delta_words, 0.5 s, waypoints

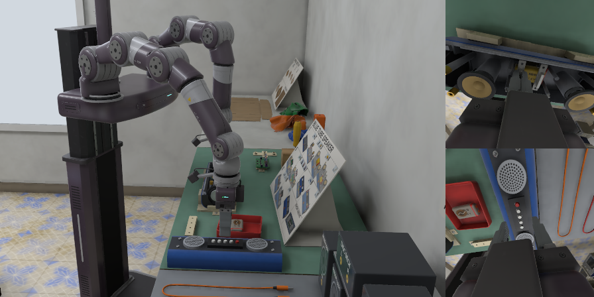R 14 596 1081, 0 100 1, -6 1 -100, 52. L -3 642 1537, 0 100 0, -5 0 -100, 5. Base. Camera 697, 0 33 94, 100 -1 0

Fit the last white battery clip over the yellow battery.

R left 1 down 18 L right 1 up 1 away 1 tipaway 0 close 5 B500500500
